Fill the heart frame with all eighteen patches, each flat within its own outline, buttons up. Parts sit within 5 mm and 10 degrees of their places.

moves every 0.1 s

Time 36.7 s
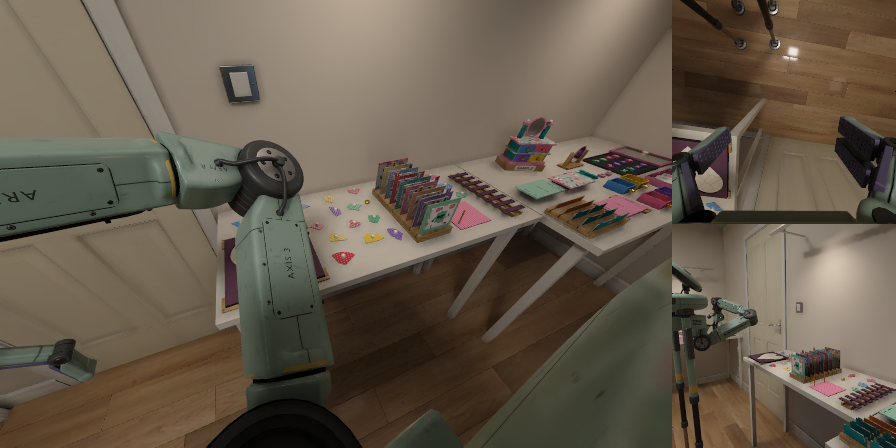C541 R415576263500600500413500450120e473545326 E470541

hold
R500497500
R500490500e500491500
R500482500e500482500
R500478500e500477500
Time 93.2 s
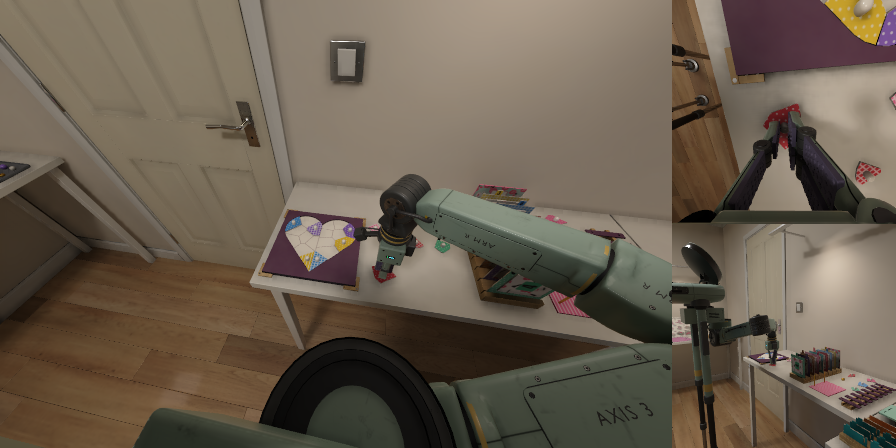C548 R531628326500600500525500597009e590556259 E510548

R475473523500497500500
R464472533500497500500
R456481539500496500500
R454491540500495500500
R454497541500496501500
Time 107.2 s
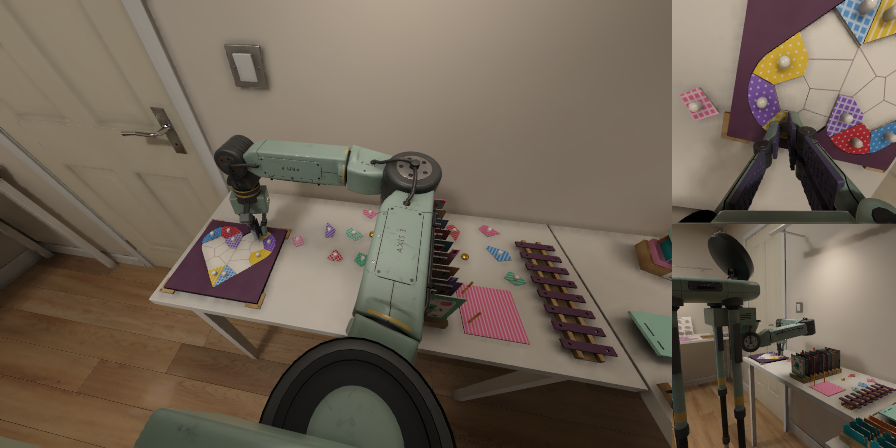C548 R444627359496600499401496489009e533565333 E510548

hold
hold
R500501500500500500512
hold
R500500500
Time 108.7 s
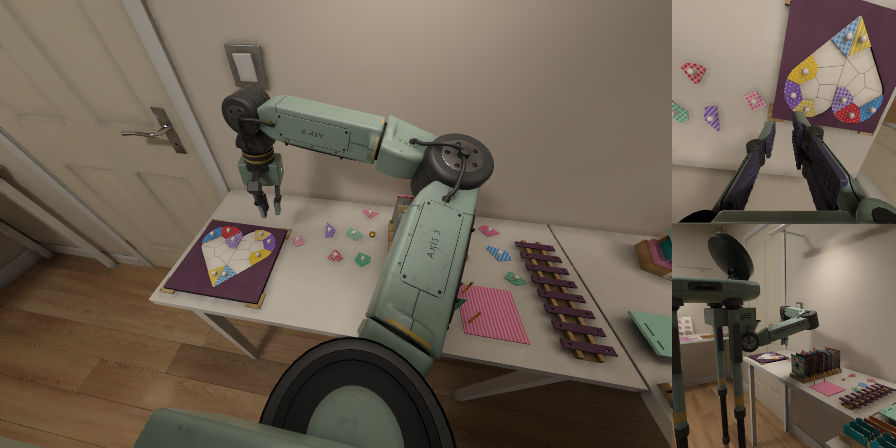C548 R460600357494600501400494501021e547553324 E510548

R556460495499511499500
R558466495499512499500
R562478494500513499500
R565490494500513499500
R565498494499513499500
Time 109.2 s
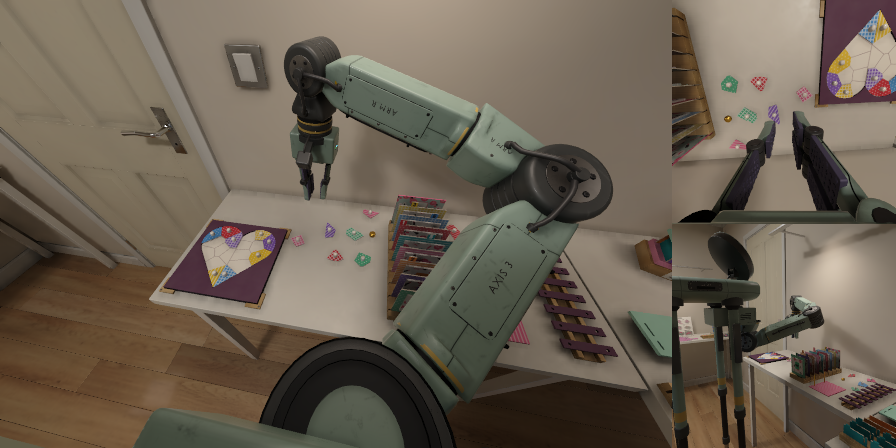C548 R492585354495600502403495523021e568548305 E510548

R565501494499513499500
R565501494499513499500
R566501494499514499500e524496454
R566500495499514499500e519488452
R565500494499513498500e515493457
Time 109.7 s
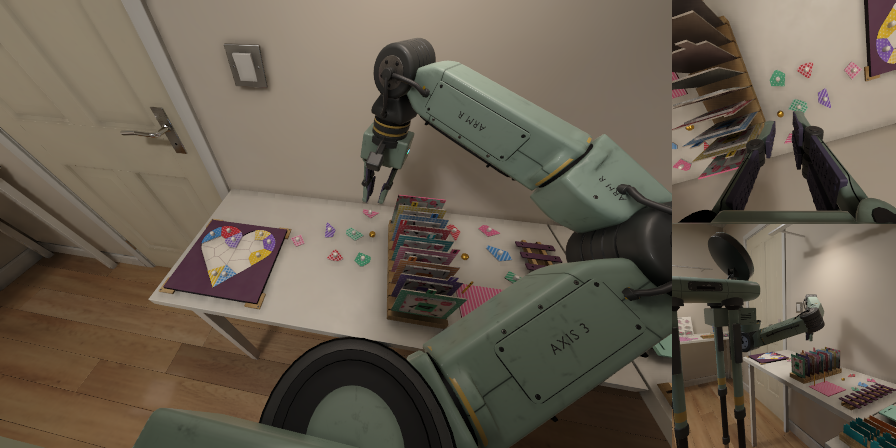C548 R527586351496600502411496546021e582549281 E510548

R566500494499513498500e513500463
R564501495499513499500
R565500494499514499500
R564500494500513498500
R563501494500513498500
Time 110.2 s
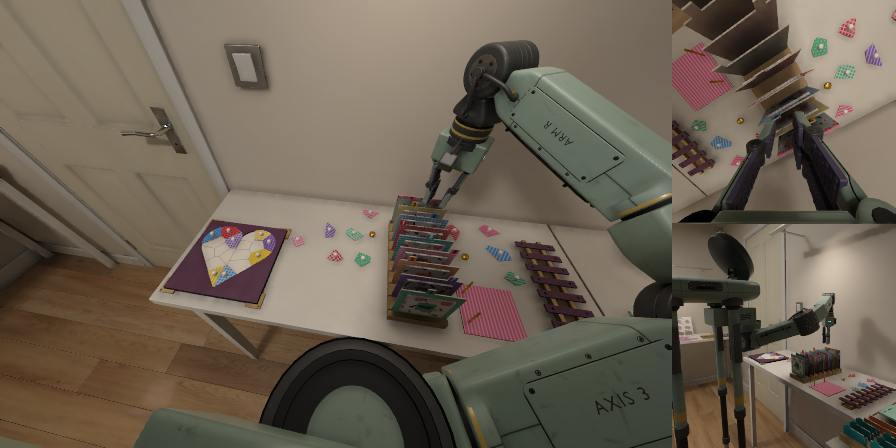C548 R562585348498600501425498566021e588551264 E510548

R565502494499514499500e500490479
R565505495499513499500e498487483
R565510494499513498500
R563521495500513499500
R560531496500512499500
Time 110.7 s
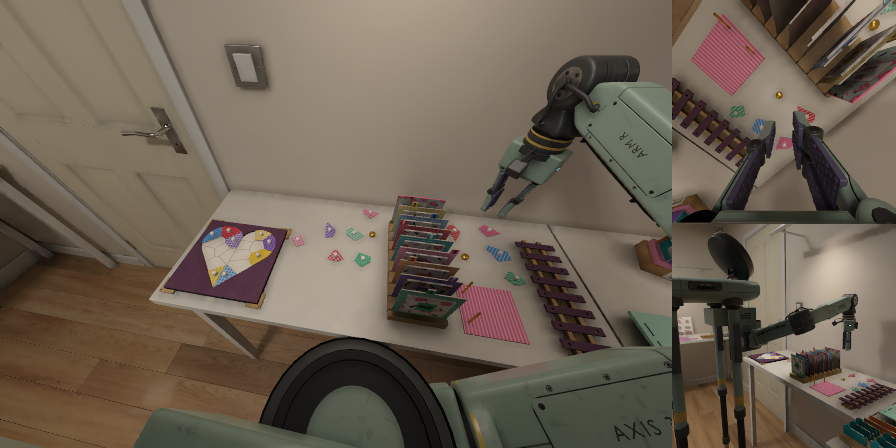C548 R596590345499600500444499583021e589551257 E510548

R554540496500511499500
R546546496500510499500
R532551497500507499500
R517551500
R506544501500501499500
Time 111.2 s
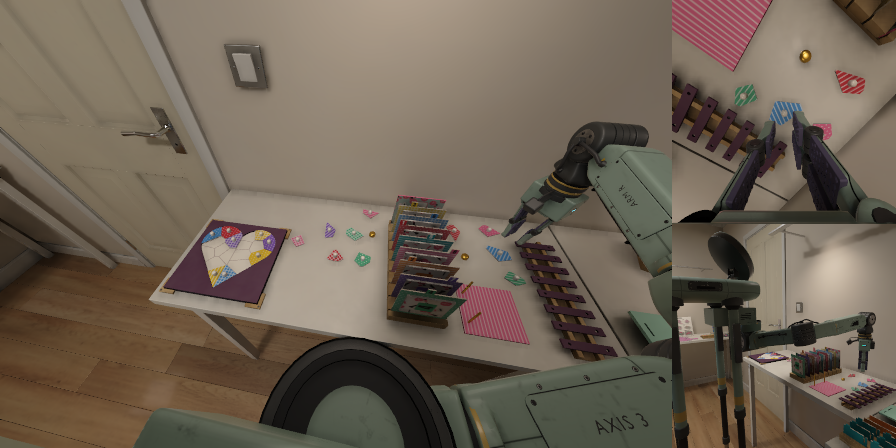C548 R617614342499600500457500590021e592563257 E510548

R501533501
R499519501
R499509501
R500503500
hold
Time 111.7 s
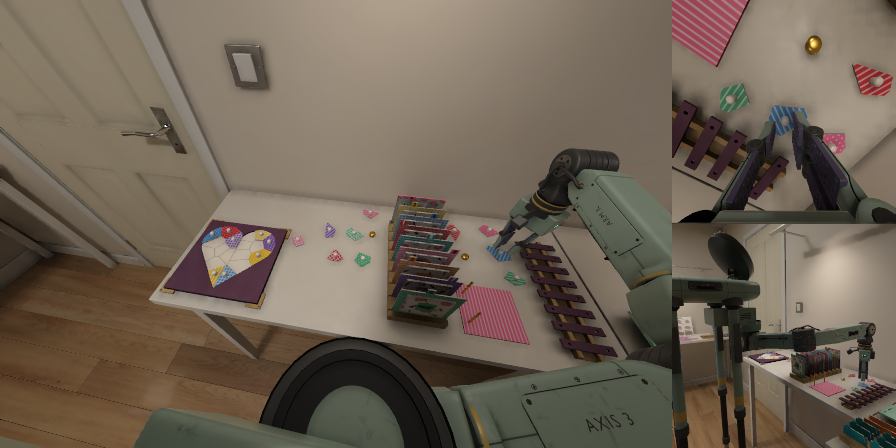C548 R618624343500600500457500590021e593568256 E510548

hold
hold
R499504500
R499508500
R500510500
R501510500
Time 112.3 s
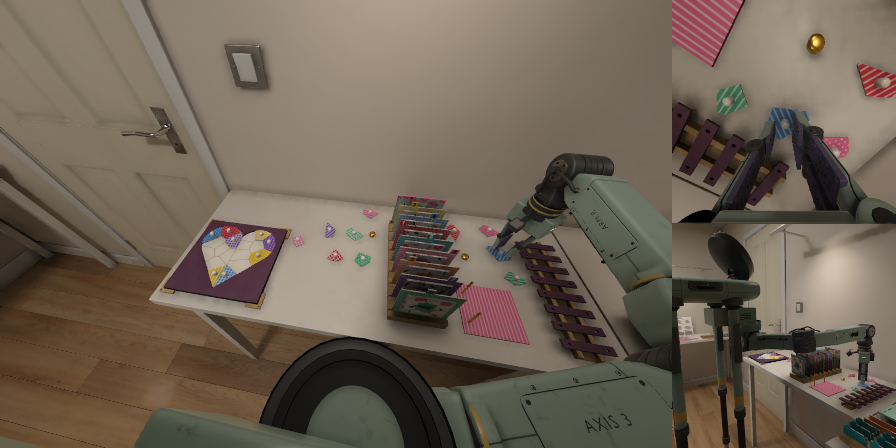C548 R617626343500600500457500590021e593569256 E510548

R500508500
R500505500
hold
hold
hold
R500500500500500500486
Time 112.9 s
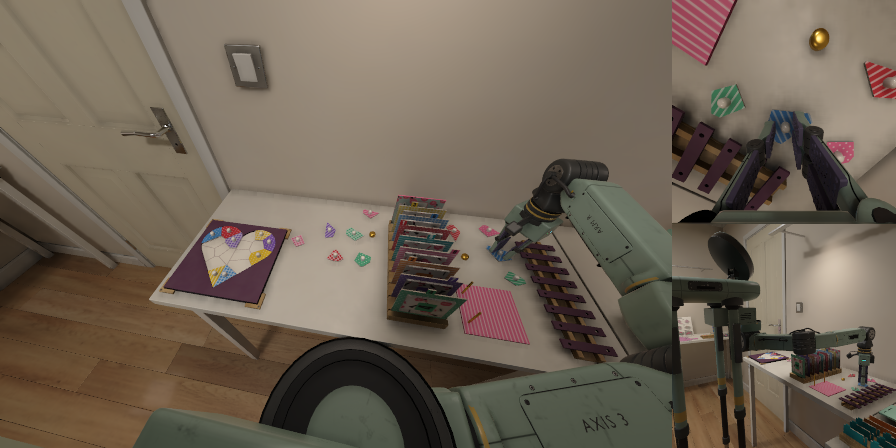C548 R618629343500600500457500590021e593570256 E510548

hold
hold
hold
hold
hold
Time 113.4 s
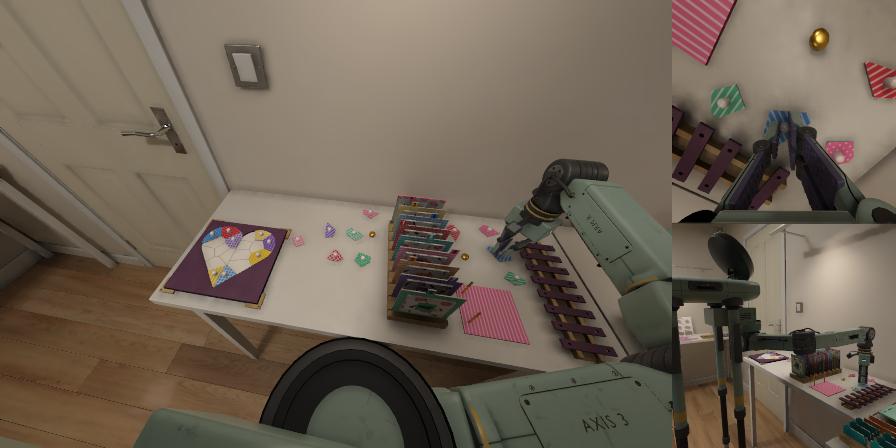C548 R618629343500600500457500590010e593570256 E510548

R500497500500500500496
R500492500
R500479500
R499464500
R495452500
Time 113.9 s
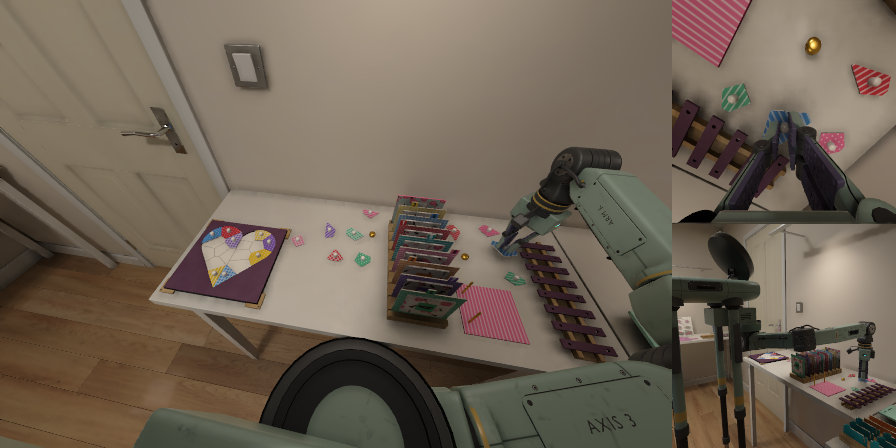C548 R618620343500600500457500590010e592566256 E510548

R486448500500499500500
R474447499500498500500
R460450498500496500500
R451455497500496500500
R446459497500495500500
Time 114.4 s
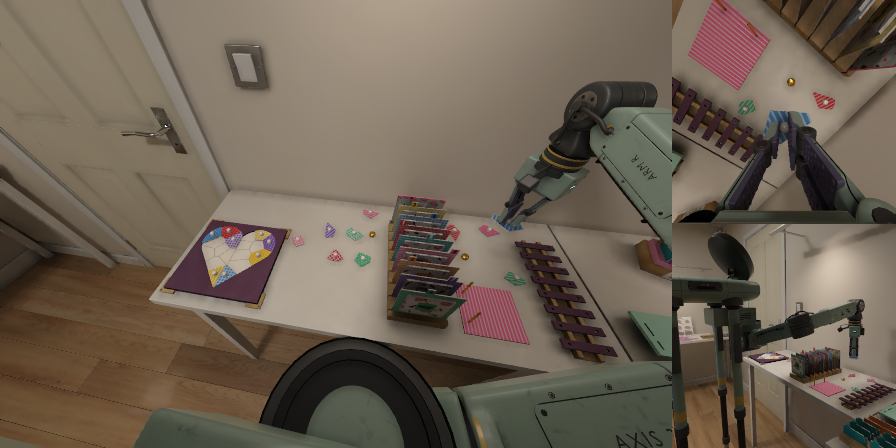C548 R601594342501600501453500588010e590552254 E510548

R442469497499495501500
R438483497499495501500
R435493497499495501500
R436498497500494501500
R434500497500494501500e496491508
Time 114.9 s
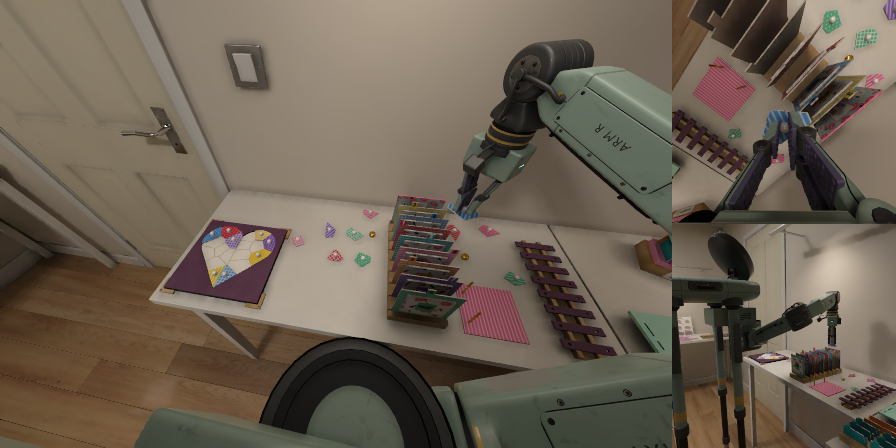C548 R569584340501600500444501583010e587545254 E510548

R433501497500494501500e494489512
R435501497500495502500e493489517
R434501497500495502500
R434500497500494501500e494499532
R434501497500494501500e493504539
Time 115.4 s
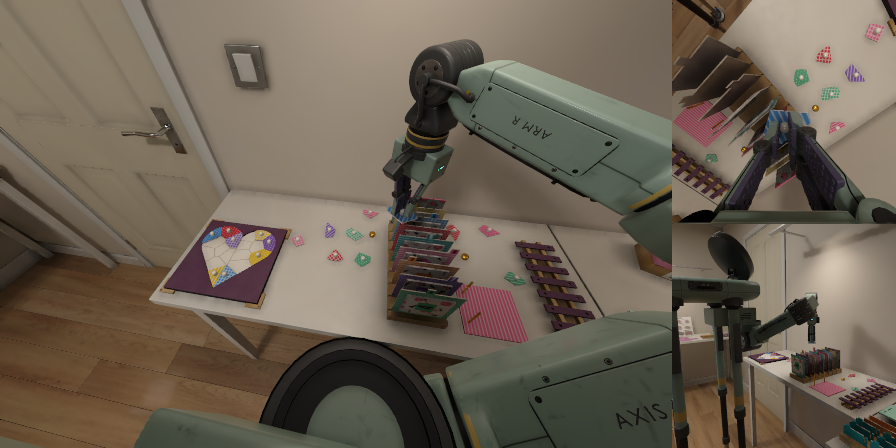C548 R537584338501600500437500578010e583539265 E510548

R434501497500494501500e488498540
R433501497500494501500e485501546
R433500497500494501500e480501549
R435501497499495501500e475501551
R434501497500495501500e469502553
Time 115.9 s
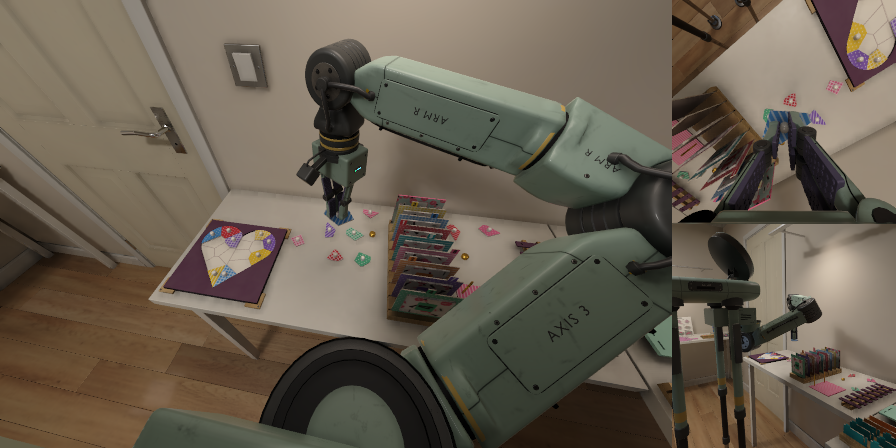C548 R502584336501600500429501570010e573539290 E510548

R435501497500494501500e465499549
R434505497500494501500e459506552
R434511497500494501500e455507549
R438521497500495501500e455509542
R441530497500495501500e454520542
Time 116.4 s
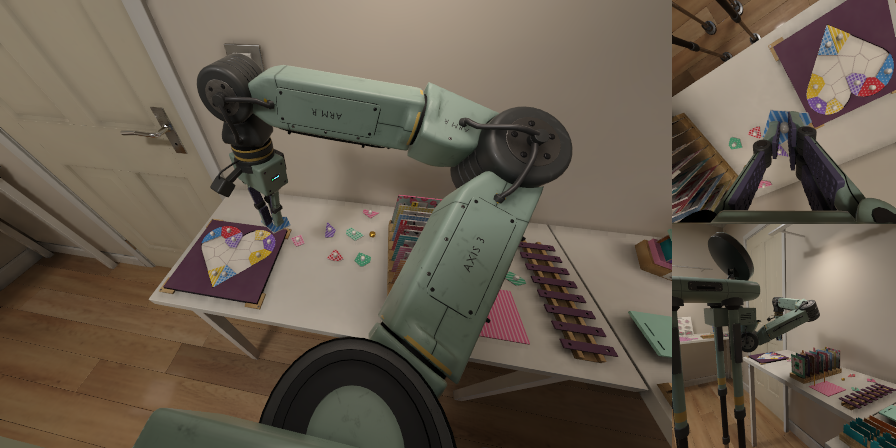C548 R464589334501600499421501562010e550541316 E510548

R444538498501495501500e455522537
R445543498501495501500e454519531
R452546498501496501500
R462548499500497501500
R474546500500498501500
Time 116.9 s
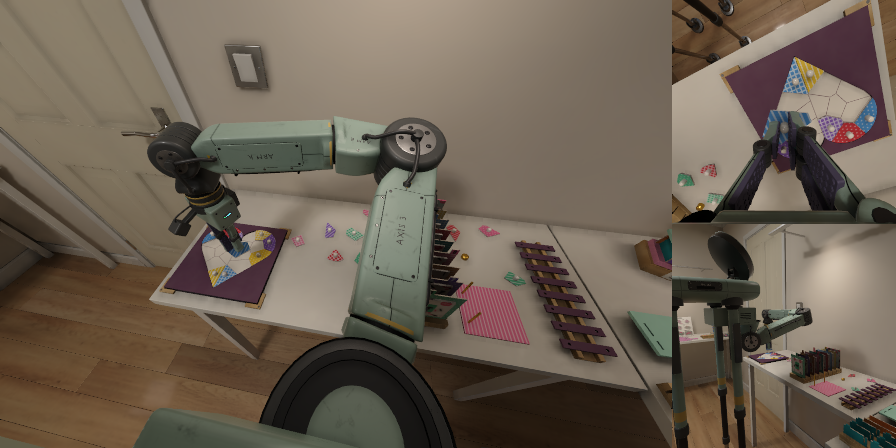C548 R437612333501600500417501555010e527551332 E510548

R487538500
R497525501
R501514501
R501507501
hold
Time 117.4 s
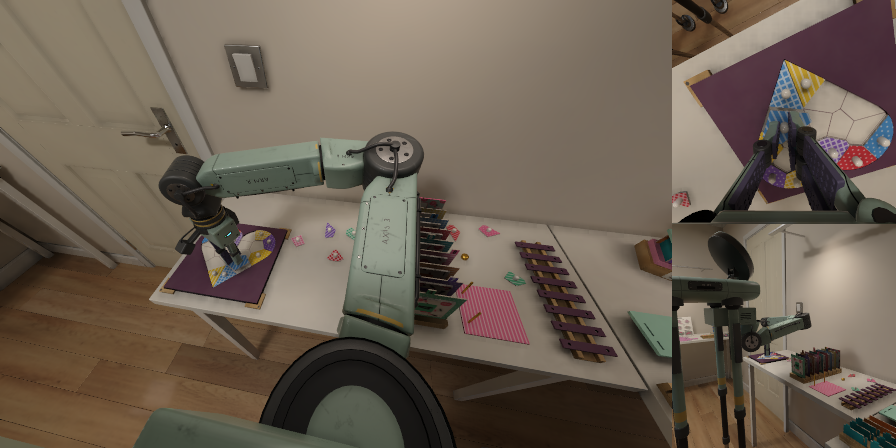C548 R434624333500600500416500555010e524557334 E510548

hold
hold
R501502500500501500500
R501504500
R501506500500501500500
R501506500
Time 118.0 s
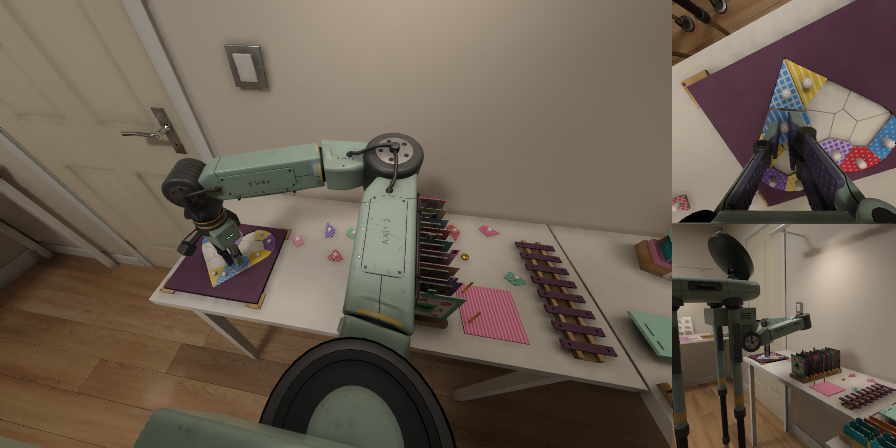C548 R434626333500600500417500555010e524558334 E510548

R501505499
R502503499
R501502499
R501502499
hold
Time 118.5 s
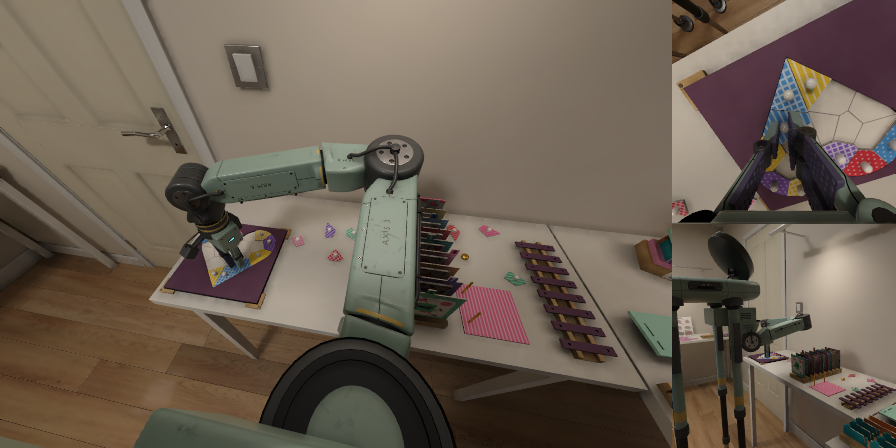C548 R435628332500600500417500556010e524558334 E510548

hold
R500501500500500500512
hold
hold
hold
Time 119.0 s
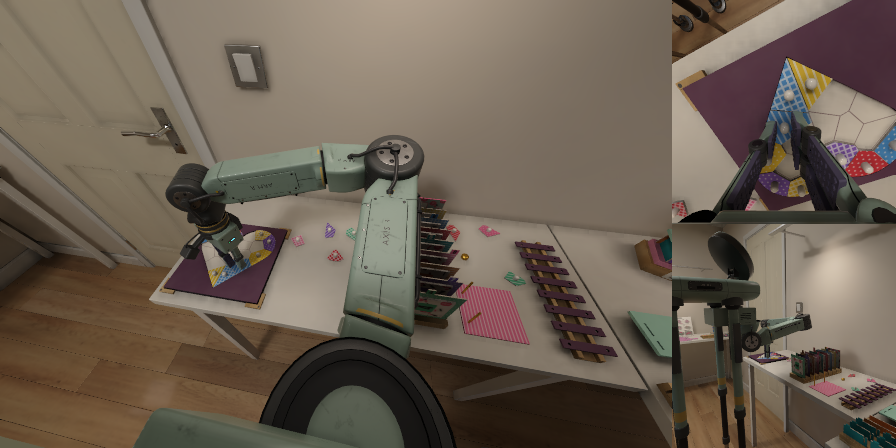C548 R435628332500600500417500556018e524559334 E510548

hold
hold
R500497500
R500491500
R502484501
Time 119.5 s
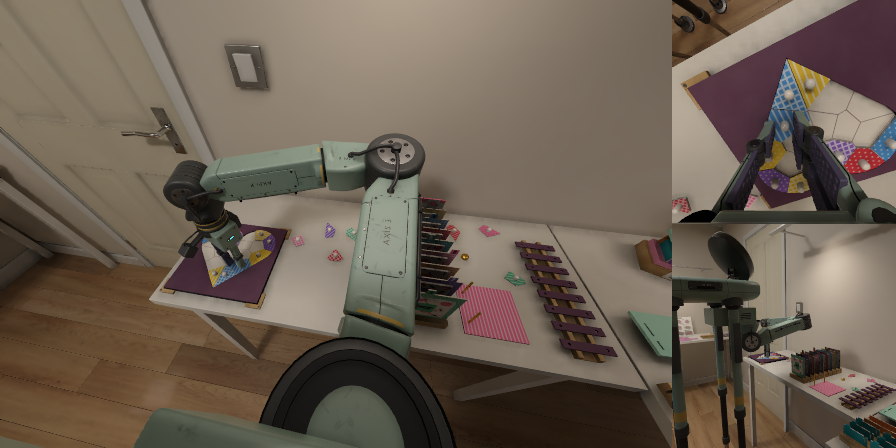C548 R435625332500600500417500556022e525558334 E510548

R506477503
R516478506
R531487512500499500500
R546496517
R555499520500498500500
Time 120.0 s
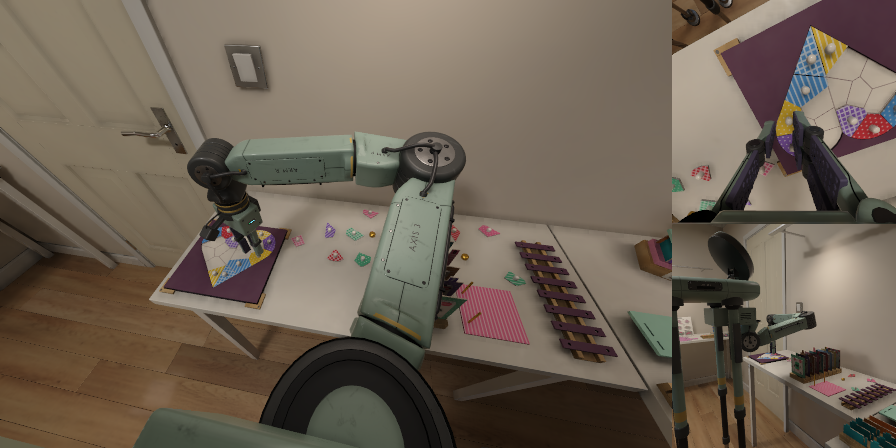C548 R450618338500600500416500555022e537555329 E510548

R559500522
R559500522500498500500
R557500521
R558500521499499499500
R559501522500498499500
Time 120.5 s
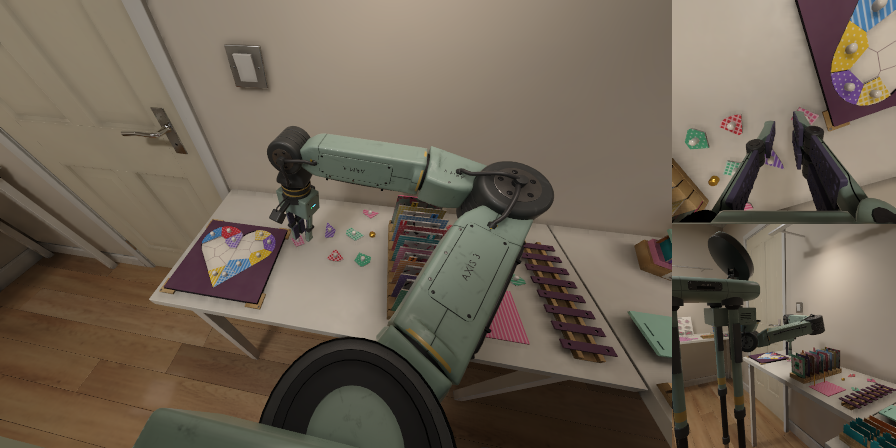C548 R482618350499600500415500552022e562559314 E510548

R559501522500498499500
R558500522500498499500
R556500521
R549500518500499499500
R535501513
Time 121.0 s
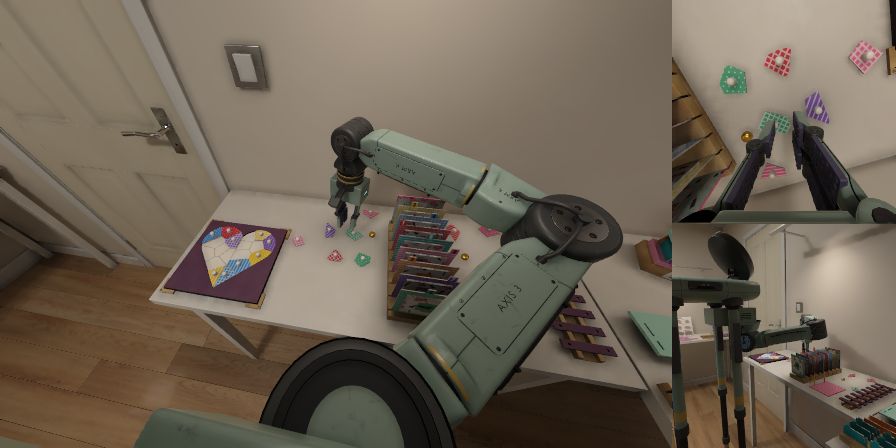C548 R508618360500600500413500550022e576562300 E510548

R520506508
R508513503
R502515501
R499511500
R499506500
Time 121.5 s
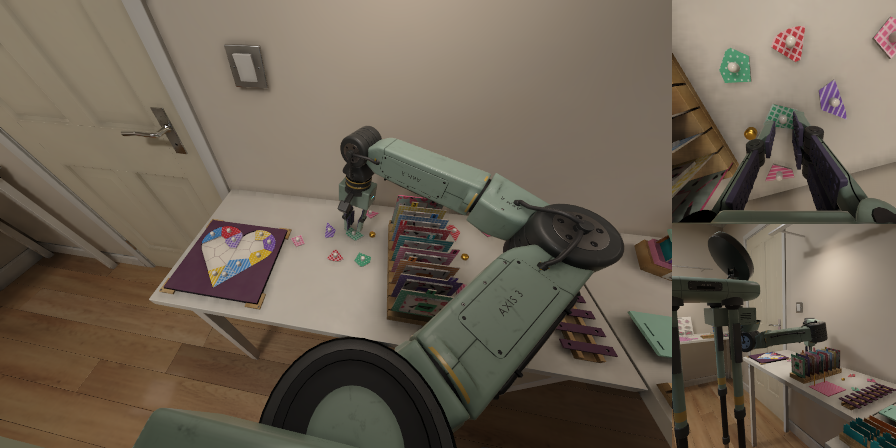C548 R514623362500600500413500550022e578565298 E510548

R500503500
R500501500
hold
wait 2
R500504499
R501509498
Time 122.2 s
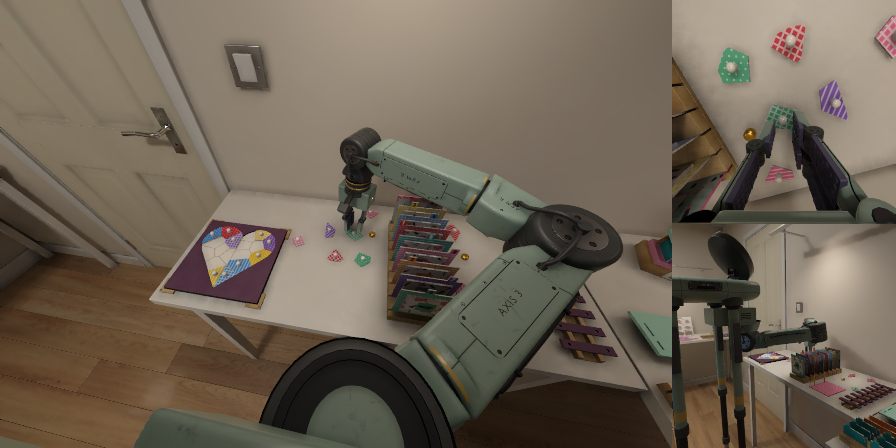C548 R514625362500600500413500550022e578566298 E510548

R501511498
R500510499
R500508500
R500505500
hold
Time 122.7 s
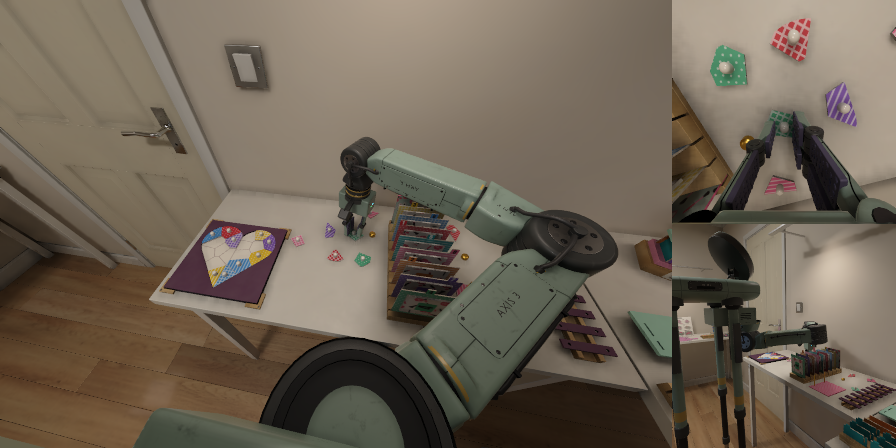C548 R514629361500600500413500550022e578568298 E510548

R500501500
hold
R500500500
R500500500500499500485
hold
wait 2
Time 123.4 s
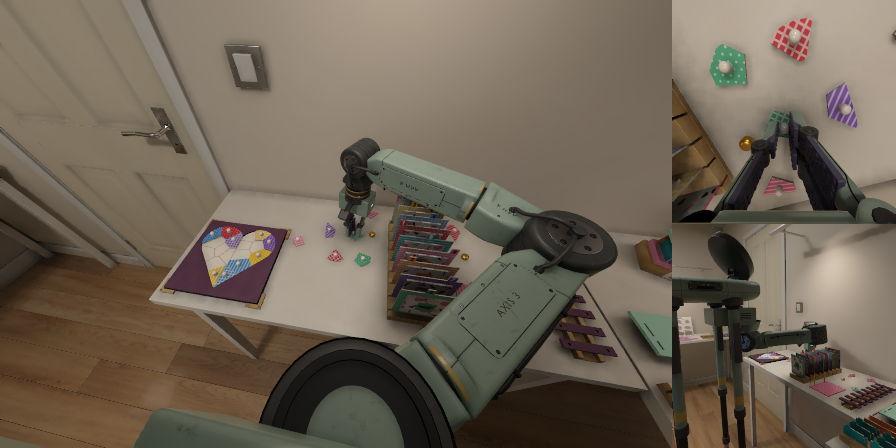C548 R514630361500600500413500549010e578568298 E510548

hold
hold
R499499500500501500496
R496494499500504500500
R490486497500508500500
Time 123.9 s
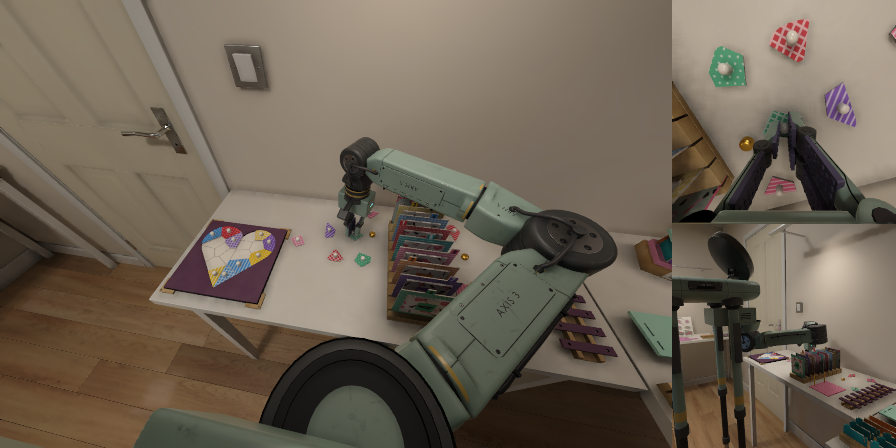C548 R513629361500600500414500551009e578567298 E510548

R477475494500519500500
R464469491500530500500
R454475489500538500500
R450487488500541501500
R449496488500542501500
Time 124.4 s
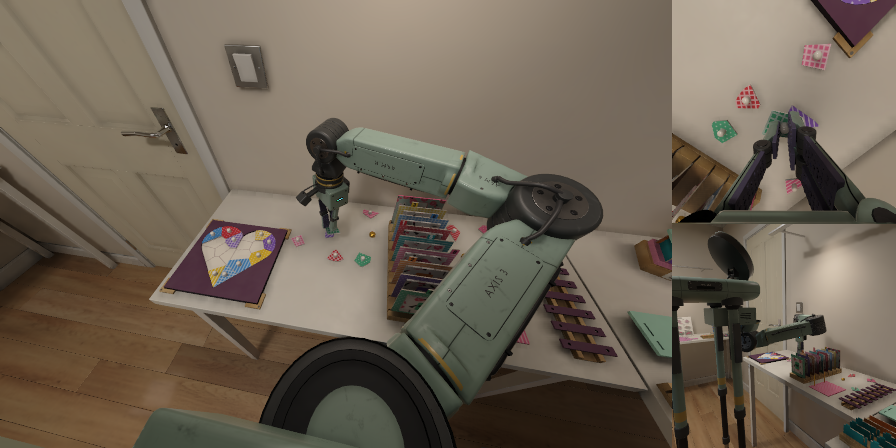C548 R497617357501600500447500585009e569557307 E510548

R449499488500543501500
R449500488500544501500
R451500488500543501500
R451500488500542501500e466492522
R449500487500543500500e462502526
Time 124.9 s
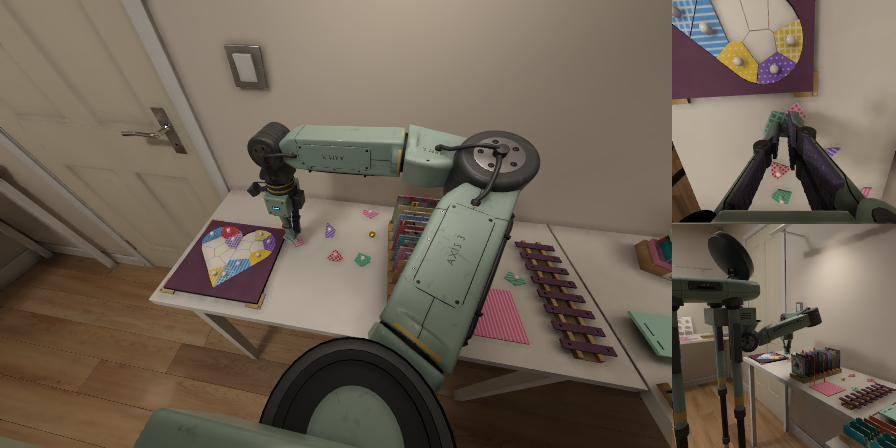C548 R467617350500600500530500595009e552549319 E510548

R450500488500543500500e462498522
R449500488500544501500e459500521
R450499488500543501500e458505520
R452500488500541500500e458501516
R462502491501533500500
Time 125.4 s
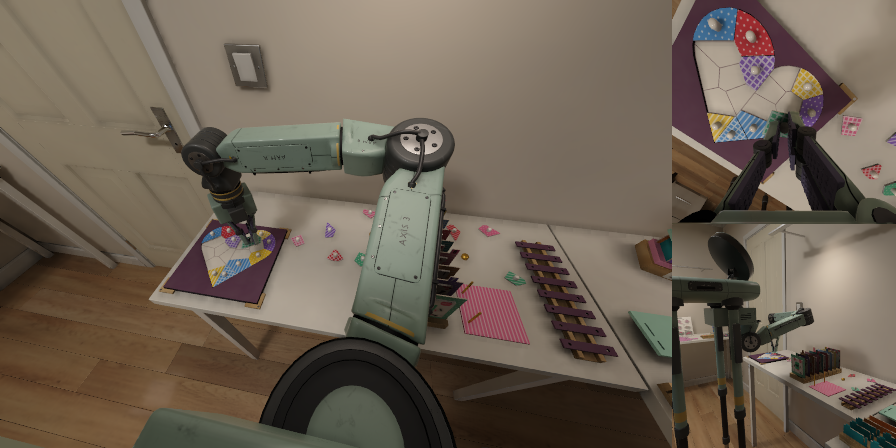C548 R440616343501600499589500546009e529549330 E510548

R473505493501523501500
R486511496500513501500
R495518499
R499517500
R500511500
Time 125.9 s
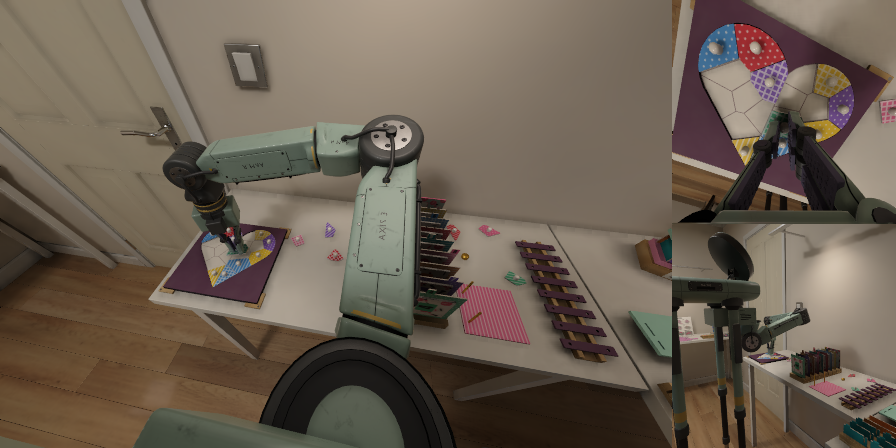C548 R433623341500600500597500526009e522550332 E510548

R500505500
hold
hold
hold
R500502500
R500504500500501500500
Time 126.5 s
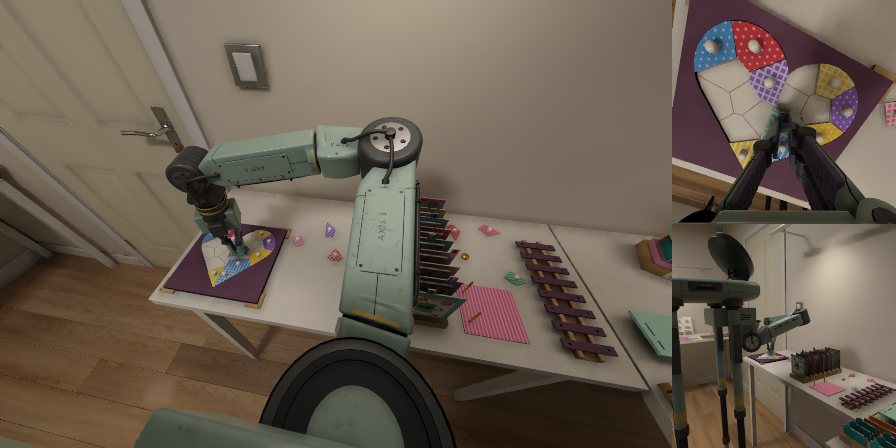C548 R433624341500600500597500526009e522551333 E510548

R500506500
R500506499
R500505499
R501503499
R501502500
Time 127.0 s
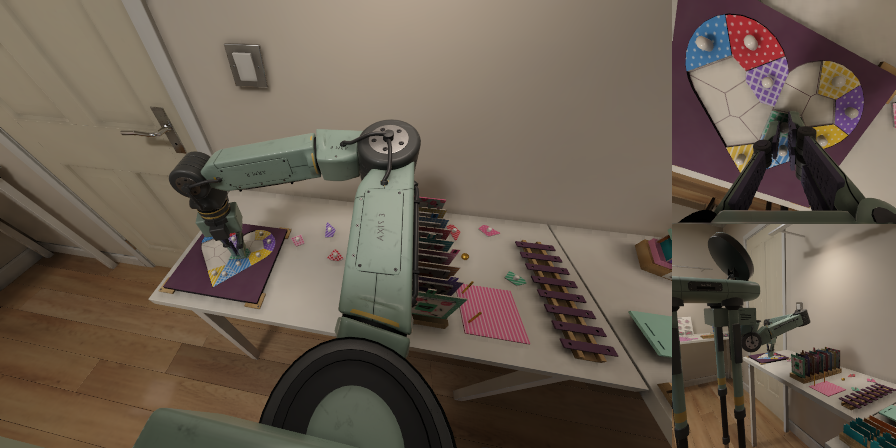C548 R433627341500600500597500525009e522552333 E510548

R500502500
hold
hold
R500501500500500500512
hold
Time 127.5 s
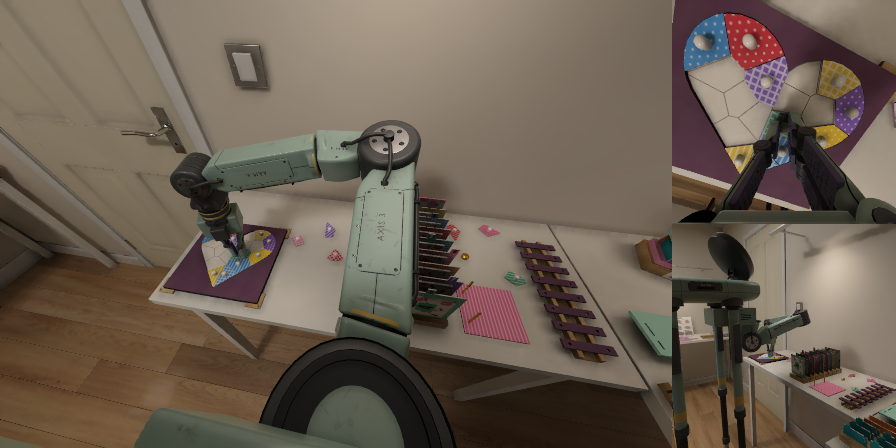C548 R433627341500600500597500525009e522552333 E510548

hold
hold
R500499500
hold
R500497500
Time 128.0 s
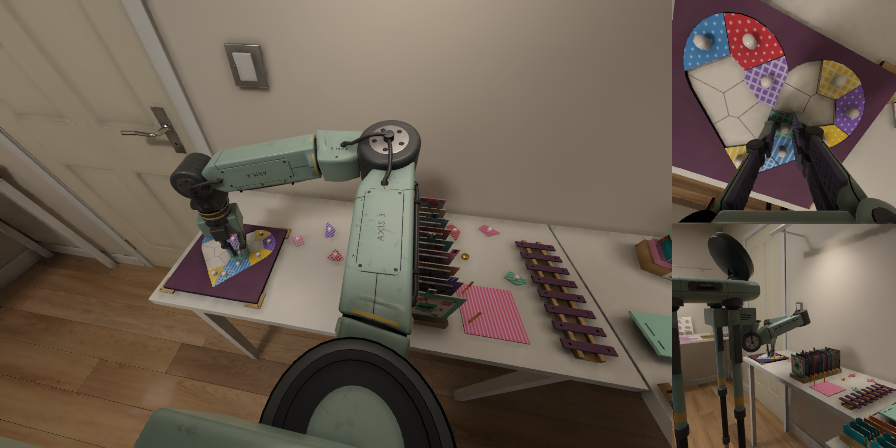C548 R433627341500600500597500525021e522552333 E510548

R500492500
R503480500500499500500
R508465501e509488494
R519454503500498500500e520497494
R533450505500496500500e533497489
